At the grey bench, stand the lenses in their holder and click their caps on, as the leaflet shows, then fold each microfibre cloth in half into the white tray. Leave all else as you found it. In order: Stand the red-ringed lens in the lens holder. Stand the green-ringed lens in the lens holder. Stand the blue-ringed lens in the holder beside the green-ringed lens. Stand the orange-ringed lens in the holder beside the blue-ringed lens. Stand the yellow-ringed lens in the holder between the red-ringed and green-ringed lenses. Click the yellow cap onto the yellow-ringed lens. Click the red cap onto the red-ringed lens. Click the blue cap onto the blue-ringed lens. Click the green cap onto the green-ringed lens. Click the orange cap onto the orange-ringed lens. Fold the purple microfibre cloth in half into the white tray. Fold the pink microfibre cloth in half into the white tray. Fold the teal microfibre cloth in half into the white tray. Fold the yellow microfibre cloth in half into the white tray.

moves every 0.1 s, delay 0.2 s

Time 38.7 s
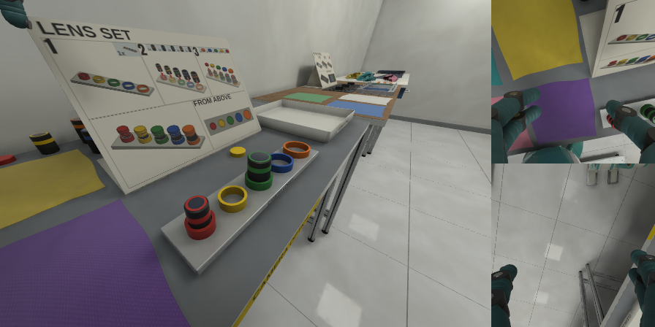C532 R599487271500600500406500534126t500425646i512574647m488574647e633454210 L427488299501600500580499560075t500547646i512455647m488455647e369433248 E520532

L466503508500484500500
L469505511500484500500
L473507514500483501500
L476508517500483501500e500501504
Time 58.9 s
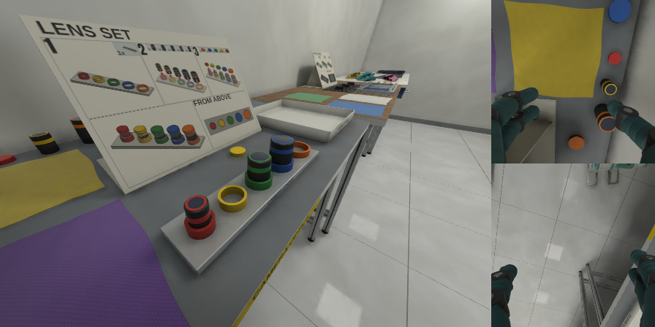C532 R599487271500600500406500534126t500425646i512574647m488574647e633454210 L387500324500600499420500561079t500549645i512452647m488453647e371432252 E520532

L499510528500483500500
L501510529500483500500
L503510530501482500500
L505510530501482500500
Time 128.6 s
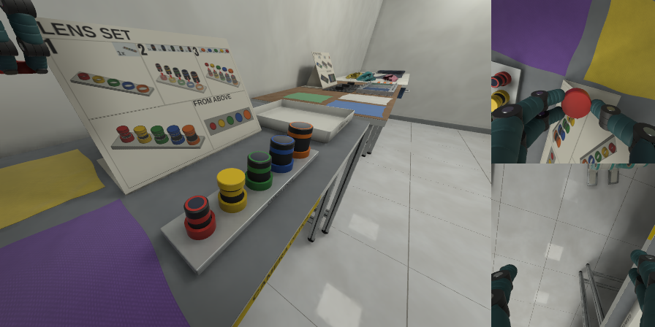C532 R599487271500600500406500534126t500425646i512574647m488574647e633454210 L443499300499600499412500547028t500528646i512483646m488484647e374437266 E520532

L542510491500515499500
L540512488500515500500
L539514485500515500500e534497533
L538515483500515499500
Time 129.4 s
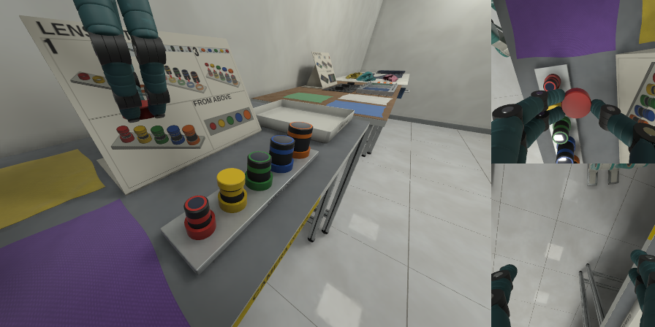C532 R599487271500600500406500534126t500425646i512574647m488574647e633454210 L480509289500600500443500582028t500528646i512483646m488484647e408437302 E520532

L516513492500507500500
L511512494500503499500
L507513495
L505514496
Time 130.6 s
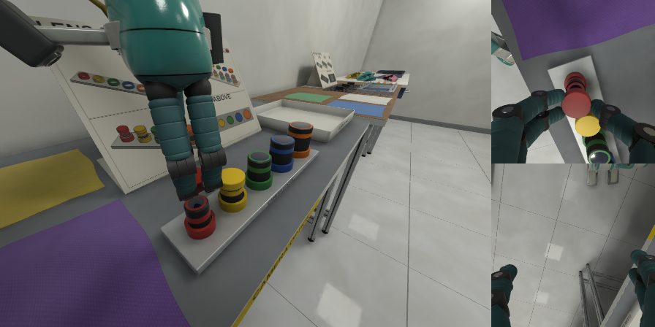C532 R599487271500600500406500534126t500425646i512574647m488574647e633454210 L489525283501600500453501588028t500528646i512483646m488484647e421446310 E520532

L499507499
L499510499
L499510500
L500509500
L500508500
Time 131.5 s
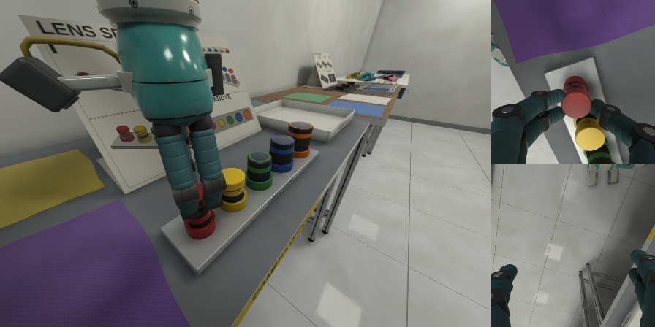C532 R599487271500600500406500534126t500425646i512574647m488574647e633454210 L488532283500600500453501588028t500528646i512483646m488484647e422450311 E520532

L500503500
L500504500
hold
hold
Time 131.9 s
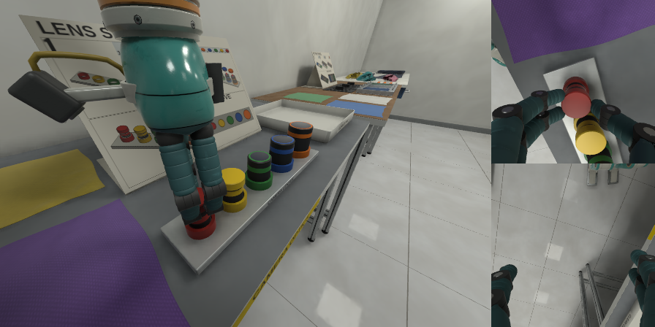C532 R599487271500600500406500534126t500425646i512574647m488574647e633454210 L488533283501600500453501588028t500528646i512483646m488484647e422451311 E520532

hold
L500501500t500485496i500511496m500511496
L500502500t500478493i500517493m500517493
L500502500t500477492
L500502500i500517493m500517493
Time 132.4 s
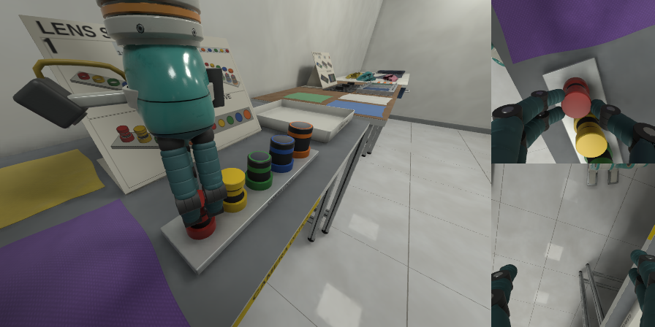C532 R599487271500600500406500534126t500425646i512574647m488574647e633454210 L488534283501600500453501588027t500528645i512483646m488484647e423452311 E520532

L500503500
L500503500
L500504500
L500505500
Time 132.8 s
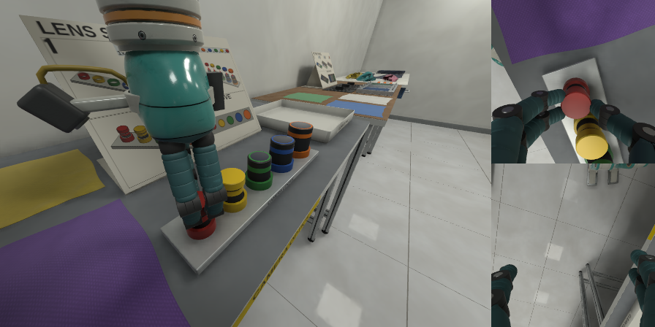C532 R599487271500600500406500534126t500425646i512574647m488574647e633454210 L488535283501600500453501588026t500527645i512484646m488484646e423452311 E520532

L500505500
L500505500
L500506500
hold
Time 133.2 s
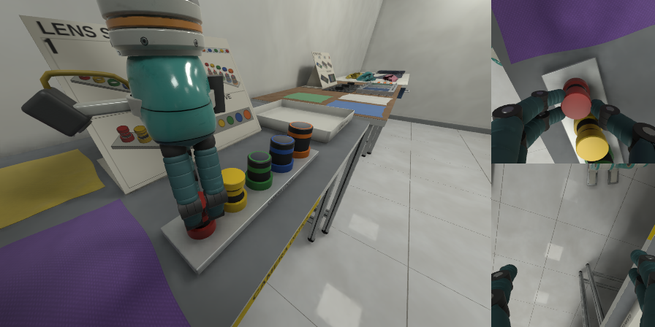C532 R599487271500600500406500534126t500425646i512574647m488574647e633454210 L488535283501600500453500588026t500527645i512484646m488485646e423453312 E520532

L500506500
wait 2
L499504500
L499502500
L500501500
L500500500
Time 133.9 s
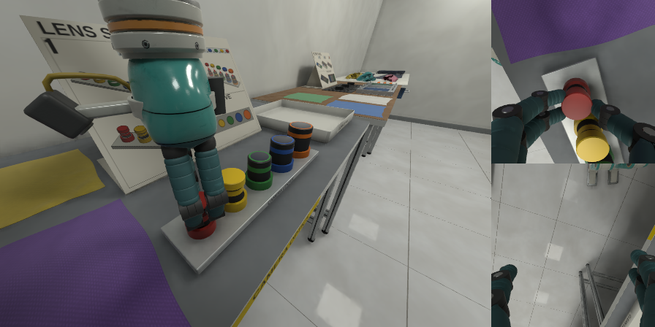C532 R599487271500600500406500534126t500425646i512574647m488574647e633454210 L489536283501600500453500588026t500527645i512484645m488485645e423453312 E520532

L500499500
L500497500
L500496500
L500496500
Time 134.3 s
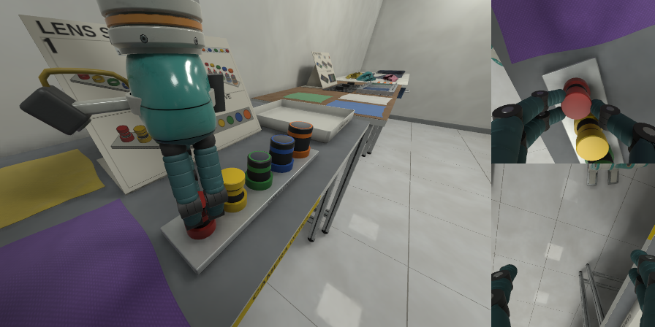C532 R599486271500600500406500534126t500425646i512574647m488574647e633454210 L488535283501600500453501588026t500527645i512484646m488485646e423453312 E520532

hold
hold
hold
hold
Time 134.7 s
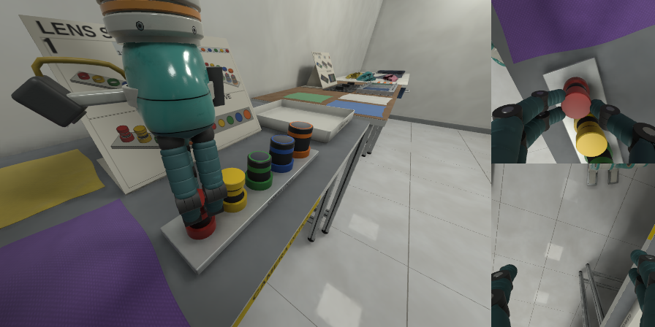C532 R599486271500600500406500534126t500425646i512574647m488574647e633454210 L488534283501600500453501588026t500527645i512484646m488485646e423452311 E520532

hold
hold
hold
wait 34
L500501500
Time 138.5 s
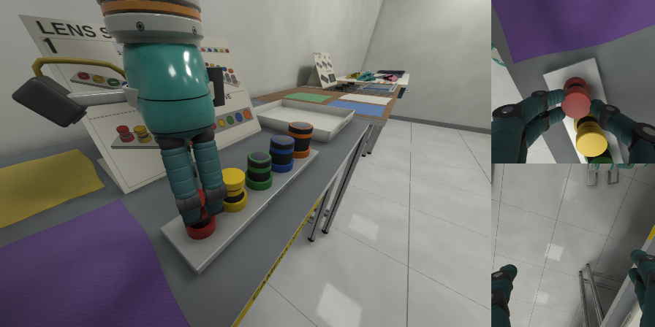C532 R599487271500600500406500534126t500425646i512574647m488574647e633454210 L488534283501600500453501588026t500527645i512484646m488485646e423452311 E520532

L500502500
L500503500
L500503500
hold
hold
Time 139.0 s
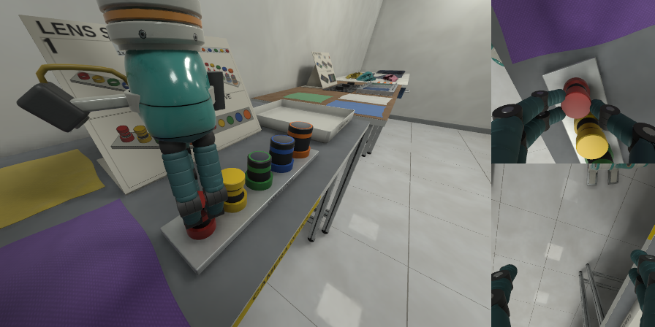C532 R599487271500600500406500534126t500425646i512574647m488574647e633454210 L488535283501600500453501588026t500527645i512484646m488485646e423453311 E520532

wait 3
L500500500t500488497i500508498m500508498
L500499500t500500499i500501500m500501500
Lt500502500i500499500m500499500
Lt500503500i500498500m500498500
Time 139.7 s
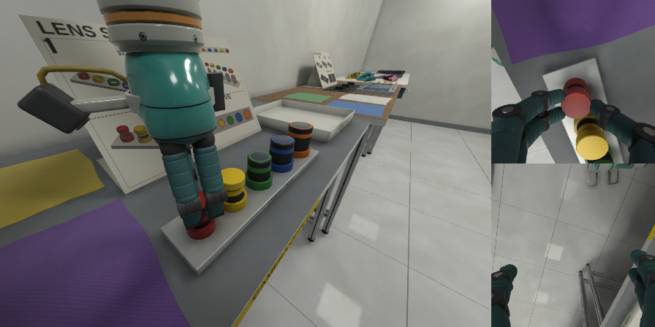C532 R599487271500600500406500534126t500425646i512574647m488574647e633454210 L488535283501600500453501588027t500528645i512483646m488484647e423453312 E520532

Lt500503500i500496500m500496500
Lt500507500i500488500m500487500
Lt500508500i500486500m500485500
Lt500504500i500489500m500489500
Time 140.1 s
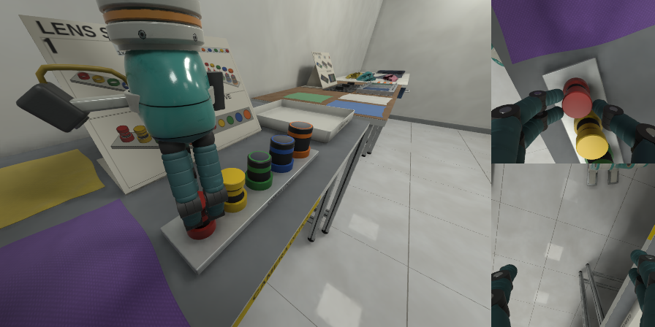C532 R599487271500600500406500534126t500425646i512574647m488574647e633454210 L488535283501600500453501588034t500531646i512480646m488481647e423453311 E520532

Lt500499500
Lt500497500
L500499500t500502500i500494500m500494500
L500493501t500512500i500486500m500486500e501491499
L500484501
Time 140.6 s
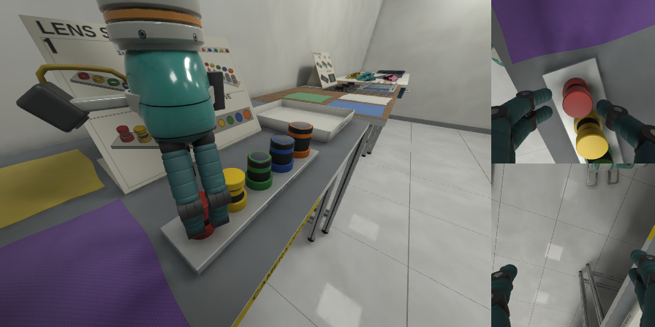C532 R599487271500600500406500534126t500425646i512574647m488574647e633454210 L488535283501600500453501588050t500535646i512468646m488468647e423453311 E520532

L500475501i500491500
L498468502
L491466505500498501500
L482466510500494501500
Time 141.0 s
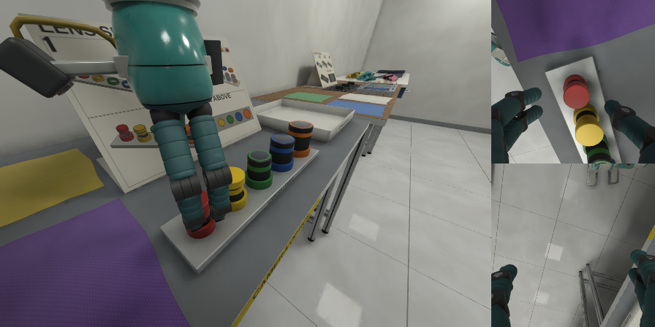C532 R599486271500600500406500534126t500425646i512574647m488574647e633453210 L488526283501600500453501588075t500547646i512455646m488455647e420445310 E520532

L474470514500490500500
L468475516500486500500
L465479517499485500500
L465482518499485500500e460491468
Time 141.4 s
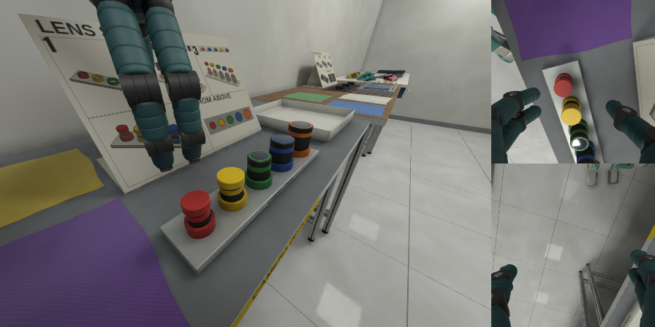C532 R599486271500600500406500534126t500425646i512574647m488574647e633453210 L481513287500600500446500584076t500547646i512454646m488455647e409439304 E520532

L464483518500485501500
L463482516500486501500
L461485514500486500500
L460487512500486500500
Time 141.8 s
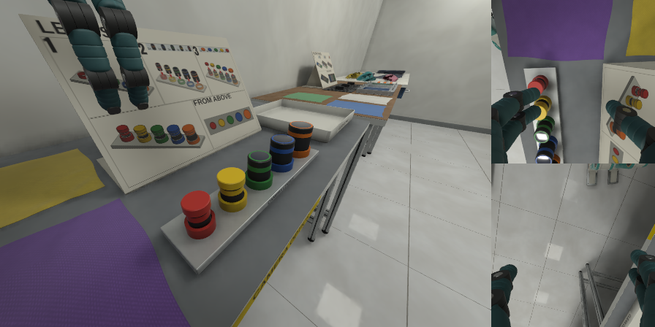C532 R599486271500600500406500534126t500425646i512574647m488574647e633453210 L466504295501600500428501569076t500547646i512454646m488455647e391435290 E520532

L458491507500487501500
L457494504500487501500
L456497501500488501500
L456499498500489501500
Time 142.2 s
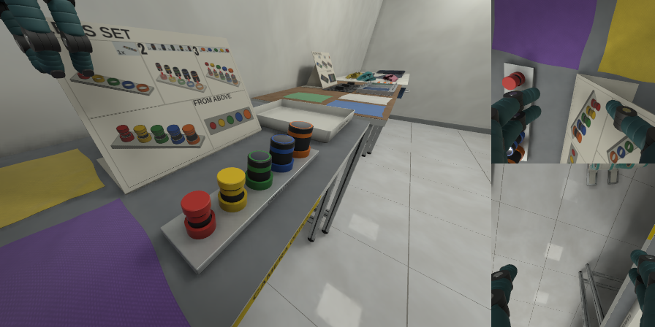C532 R599486271500600500406500534126t500425646i512574647m488574647e633454210 L448499300501600500415501553076t500547646i512454646m488455647e378436273 E520532

L456500497500489501500
L456500497500488500500e487507458
L457501497500488500500e490508461
L457502498500489501500e492506464
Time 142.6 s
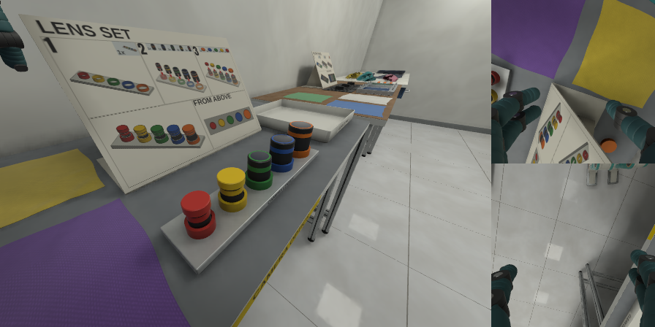C532 R599486271500600500406500534126t500425646i512574647m488574647e633454210 L426498300500600500406500535076t500547646i512454646m488455647e368439249 E520532

L456503499500489501500e496504468
L456504500500489500500e498503471
L456507501500489500500e499502476
L457508502500489501500e500501481
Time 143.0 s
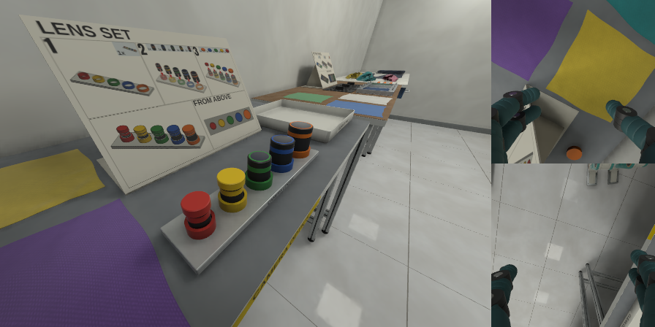C532 R599486271500600500406500534126t500425646i512574647m488574647e633454210 L409499299501600500402501520076t500547646i512454646m488455647e366441238 E520532

L458510503500489501500e501500487
L458512504500489501500e501501491
L458512505500488500500e500500494
L458512505500489500500e500500497
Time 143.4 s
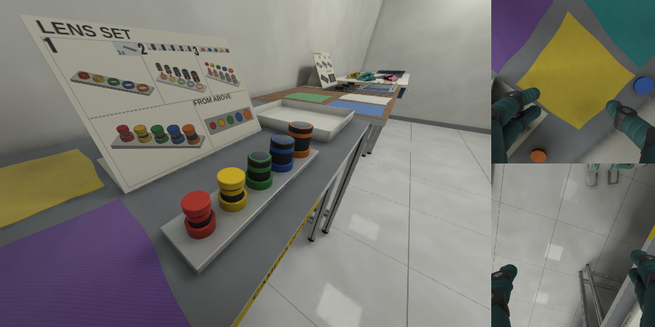C532 R599486271500600500406500534126t500425646i512574647m488574647e633454210 L387503300501600499400501500076t500547646i512454646m488455647e366442228 E520532

L458513505501489501500
L459515505500489501500
L461516506500489501500e499502508
L462519508500490501500e498504511
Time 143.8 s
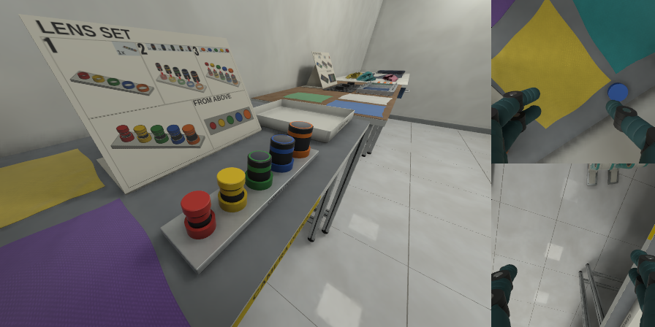C532 R599486271500600500406500534126t500425646i512574647m488574647e633454210 L371508302501600500401501485076t500547646i512454646m488455647e366442228 E520532

L464522508501490500500e498503514
L467524508501491500500e499502517
L473524507500492501500e500503517
L480521506500493501500
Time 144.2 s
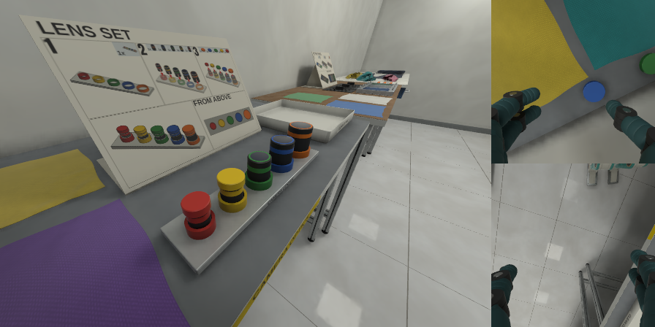C532 R599486271500600500406500534126t500425646i512574647m488574647e633454210 L352518305501600500405501468076t500547646i512454646m488455647e365443235 E520532

L486517505
L490515503500498500500
L493515502
L495516502
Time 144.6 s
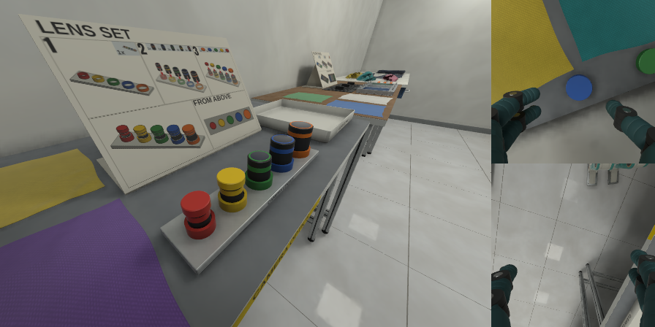C532 R599486271500600500406500534126t500425646i512574647m488574647e633454210 L344526307500600499408500461076t500547646i512454646m488455647e365444240 E520532

L497516501
L499516500
L500515500
L500513501
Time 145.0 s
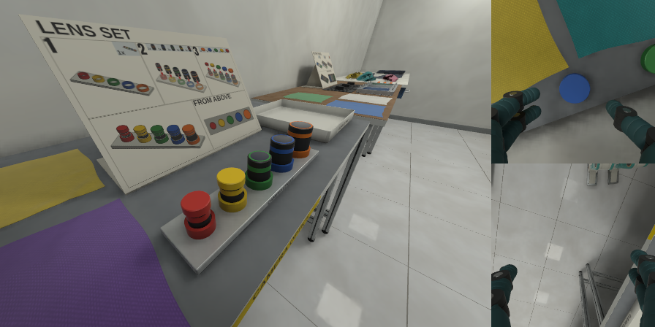C532 R599486271500600500406500534126t500425646i512574647m488574647e633454210 L342533308501600499408500460076t500547646i512454646m488455647e365444244 E520532

L500508501
hold
hold
hold
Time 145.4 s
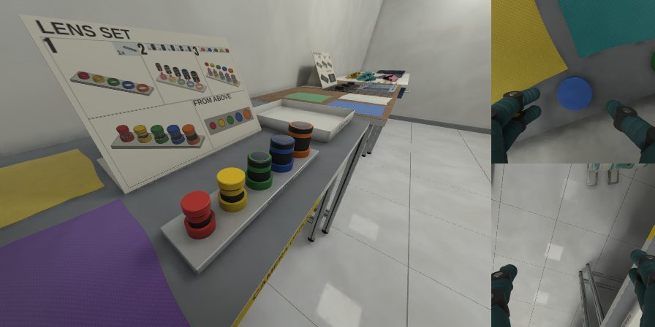C532 R599486271500600500406500534126t500425646i512574647m488574647e633454210 L342538308500600499408500460076t500547646i512454646m488455647e366444247 E520532

L500501500500498500500
L500503500500496500500
L499504500500496500500e502496504
L499504500500496500500e502495506
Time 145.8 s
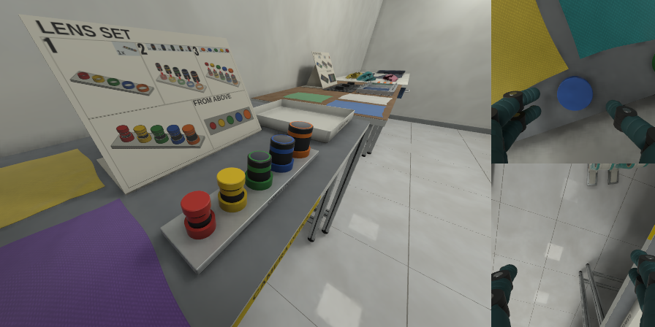C532 R599486271500600500406500534126t500425646i512574647m488574647e633454210 L342538308500600499409500458076t500547646i512454646m488455647e366444247 E520532

L500503500500495500500e502496505
L500503500500495500500e502497504
L500504501500496500500e502498505
L500503501500496500500e501498505
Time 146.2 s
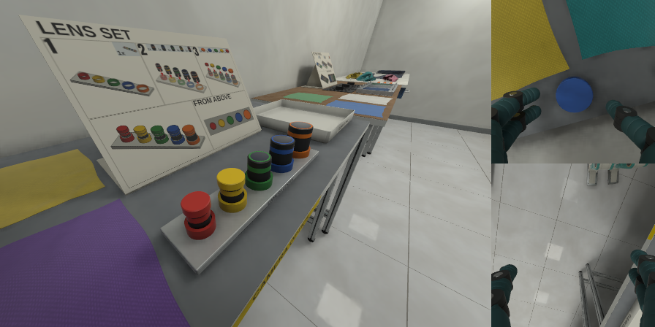C532 R599487271500600500406500534126t500425646i512574647m488574647e633454210 L341540308500600499413500452076t500547646i512454646m488455647e367443249 E520532

L499503500500496500500e501498505
L499504500500496500500e502498505
L500507501500497500500e502499507
L500508501e502499507
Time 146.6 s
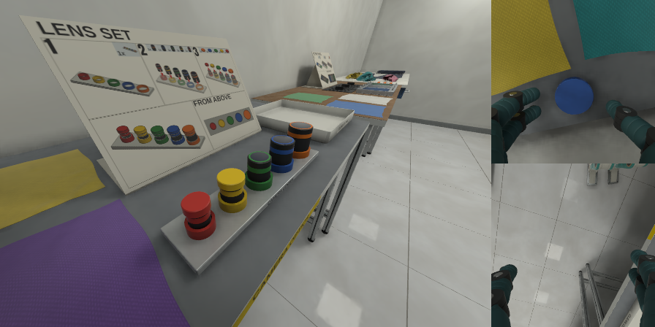C532 R599487271500600500406500534126t500425646i512574647m488574647e633454210 L341542308500600499416500446076t500547646i512454646m488455647e367442252 E520532

L499509500e502500508
L499510499e503500508
L500507500e502500506
L500504500e501500503
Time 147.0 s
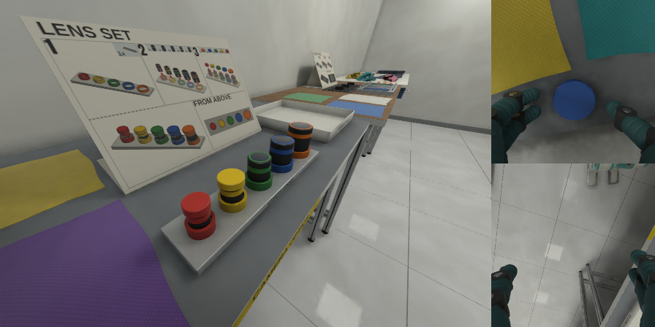C532 R599487271500600500406500534126t500425646i512574647m488574647e633454210 L341546308501600499417500445076t500547646i512454646m488455647e368442255 E520532

L500503500e501500503
L500503500e502499504
hold
hold
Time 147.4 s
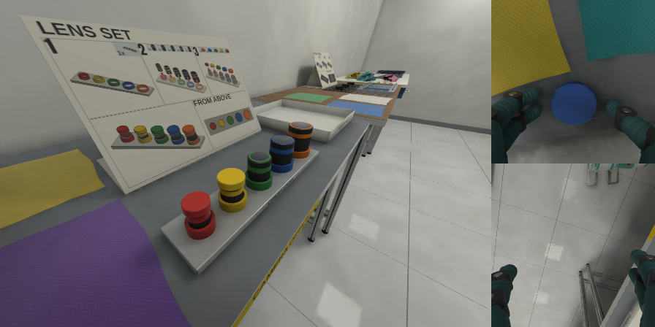C532 R599487271500600500406500534126t500425646i512574647m488574647e633454210 L341548309501600500417500445076t500547646i512454646m488455647e369442257 E520532

hold
Lt500495500i500505500m500505500
hold
Li500505500
Lt500495500i500505500m500505500
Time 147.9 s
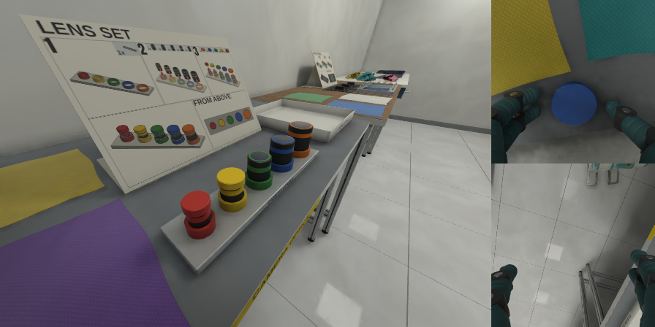C532 R599486271500600500406500534126t500425646i512574647m488574647e633454210 L341547309501600500417500445073t500546646i512456646m488455647e369442258 E520532

Lt500495500i500505500m500505500
Li500505500m500505500
Lt500495500i500505500m500505500
Lt500495500i500505500m500505500
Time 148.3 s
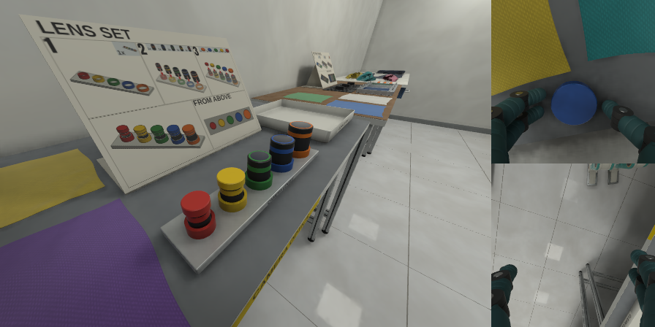C532 R599486271500600500406500534126t500425646i512574647m488574647e633454210 L341547309500600500417500445065t500542646i512462646m488459647e369442258 E520532

Lt500495500i500505500m500505500
Lt500495500i500505500m500505500
Lt500495500i500505500m500505500
Lt500495500i500505500m500505500
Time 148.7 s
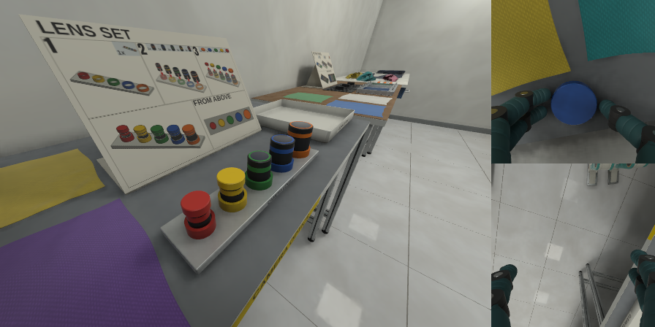C532 R599486271500600500406500534126t500425646i512574647m488574647e633454210 L341547309500600500417500445056t500539646i512468647m488462647e369442258 E520532

Lt500495500i500505500m500505500
L501502500t500495500i500505500m500505500
Lt500499500i500499500m500505500
Lm500505500
Li500499500m500505500
Lm500505500
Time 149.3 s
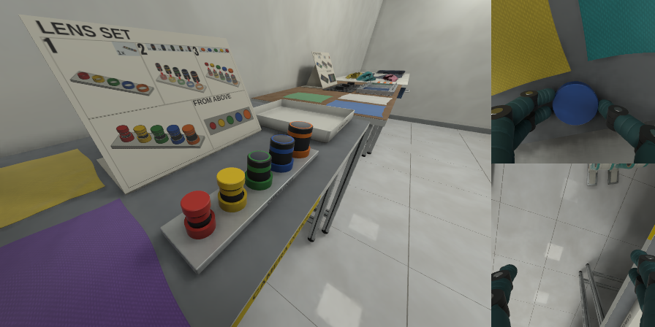C532 R599486271500600500406500534126t500425646i512574647m488574647e633454210 L341547309500600500417500445051t500537646i512471647m488468647e369442258 E520532

Lm500506500
Lt500499500
Lm500506500
hold
Lm500506500
hold
Lm500507500
Lm500507499
hold
Lm500507499
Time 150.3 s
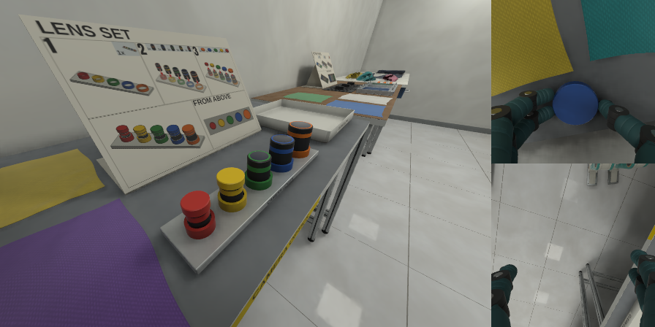C532 R599486271500600500406500534126t500425646i512574647m488574647e633454210 L341547309501600500417501445050t500538646i512471647m488471648e369442258 E520532

Lt500498499i500502499m500503499
Lt500494499i500504499m500505499
Lt500491499i500507499m500508498
Lt500491499
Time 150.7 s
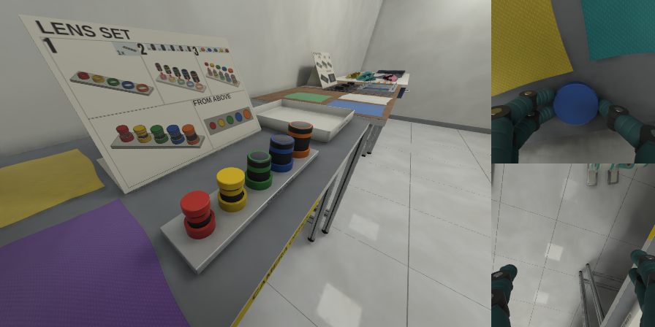C532 R599486271500600500406500534126t500425646i512574647m488574647e633454210 L341547309501600500417501445049t500537646i512471646m488472647e369442258 E520532

Lm500509498
Li500507499m500509498
hold
hold
L499496499
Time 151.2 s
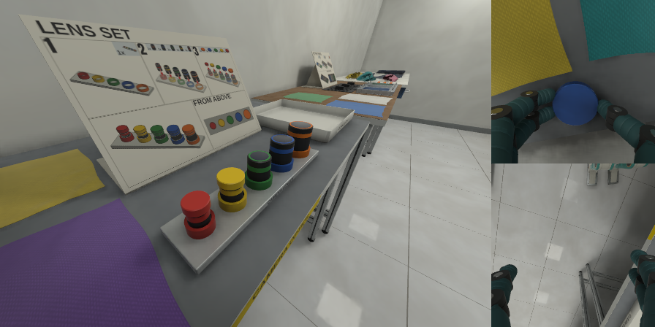C532 R599486271500600500406500534126t500425646i512574647m488574647e633454210 L341547309500600500417500445046t500536645i512472647m488472647e369442258 E520532

L499491499
L500487499
L501486499
L501485499
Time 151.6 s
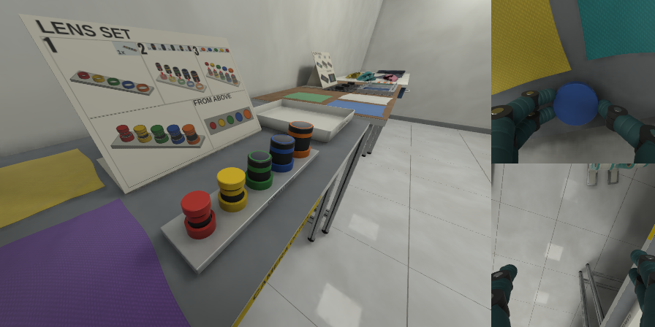C532 R599486271500600500406500534126t500425646i512574647m488574647e633454210 L341545309501600500417500445046t500536646i512473647m488473647e369441256 E520532

L501482499500501500500
L502475498500502500500
L504469497500503500500
L512466495500504500500
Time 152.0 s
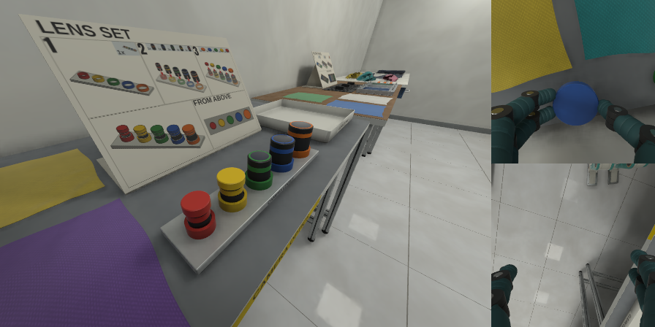C532 R599486271500600500406500534126t500425646i512574647m488574647e633454210 L342537308500600500416500446046t500536646i512473647m488473647e368439251 E520532

L521466495500505500500
L528470495499508500500
L534475494499510500500
L537479494500510500500
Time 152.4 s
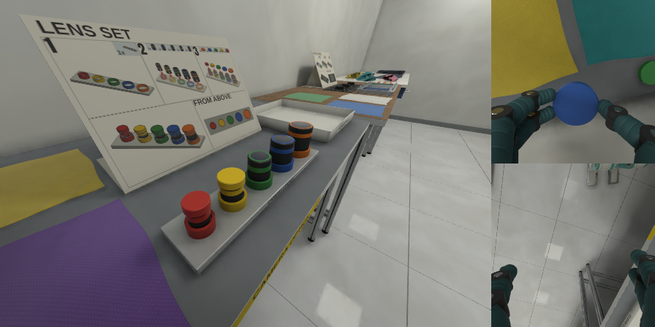C532 R599486271500600500406500534126t500425646i512574647m488574647e633454210 L348522306500600500412500452046t500536646i512473647m488473647e368434242 E520532

L539481494500510500500
L540482494500510499500e501497487
L540483495500510499500e500499489
L540483495500510499500e501498493
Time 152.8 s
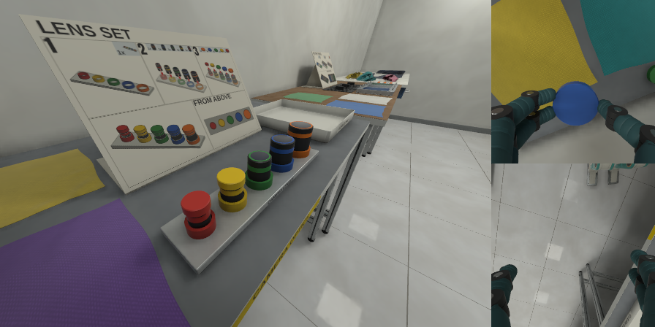C532 R599486271500600500406500534126t500425646i512574647m488574647e633453210 L367512303500600500405500468046t500536646i512473647m488473647e369430232 E520532

L540483494499510500500e501498495
L539482494499509500500e501499497
L539483495500509499500
L540484495500510499500
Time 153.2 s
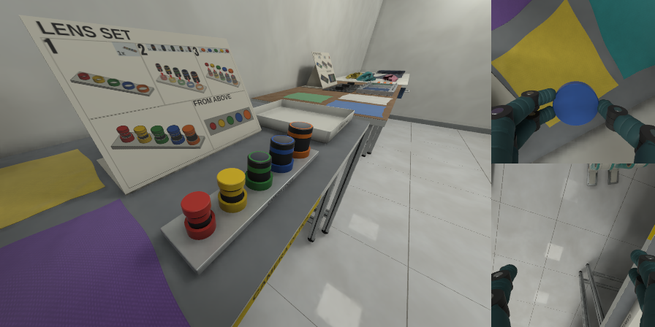C532 R599487271500600500406500534126t500425646i512574647m488574647e633454210 L383505301499600500402499481046t500536646i512473647m488473647e370429230 E520532

L541485496500510499500e499502509
L542488497499510500500e497505515
L542490499499511500500
L543494501500512499500
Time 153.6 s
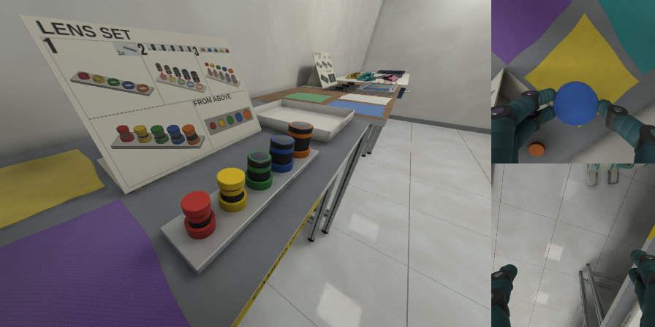C532 R599486271500600500406500534126t500425646i512574647m488574647e633454210 L401498299500600500400500495046t500536646i512473647m488473647e370429231 E520532

L544496502500512499500
L544498503500512500500
L543500504500512500500
L543501504500512499500
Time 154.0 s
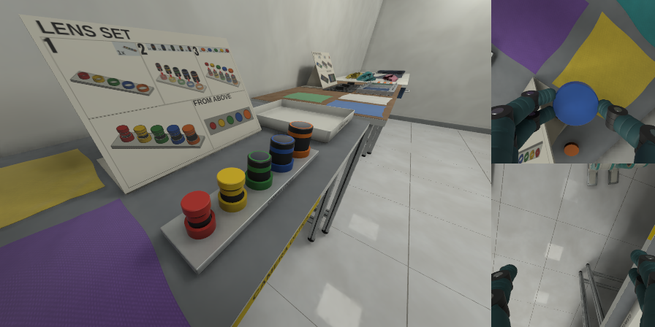C532 R599486271500600500406500534126t500425646i512574647m488574647e633454210 L423495300499600500401499516046t500536646i512473647m488473647e370431247 E520532

L544500504499512499500
L544500504499512499500
L544501505500511500500t500491498i500506498m500507499
L543502507501510500500e525514549
